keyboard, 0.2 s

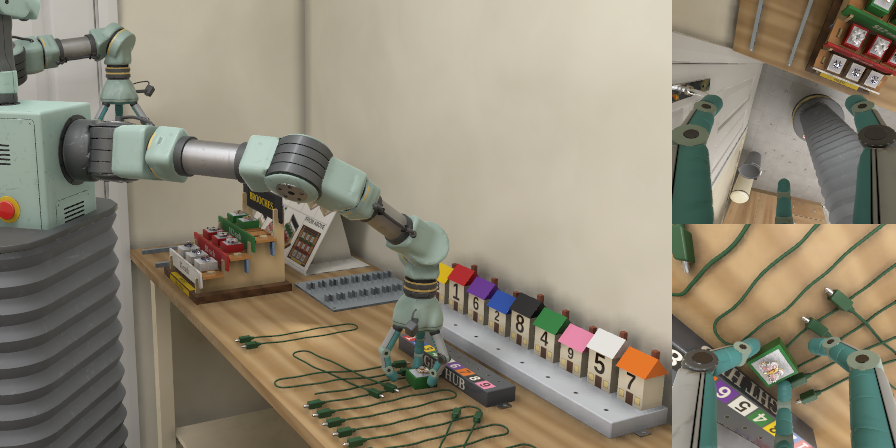R 146 649 1489, -4 100 -1, -73 -2 68, 62, tips 0 -39 146, 34 20 147, -34 20 147. L -533 326 2176, 0 100 0, 97 0 -24, 142, tips 0 82 147, 71 -41 147, -71 -41 147. Base. Camera 666, 0 24 97, 100 -1 0

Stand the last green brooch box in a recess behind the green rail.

R> x9 thumb 0 2 0 index -2 -1 0 middle 3 -2 -1
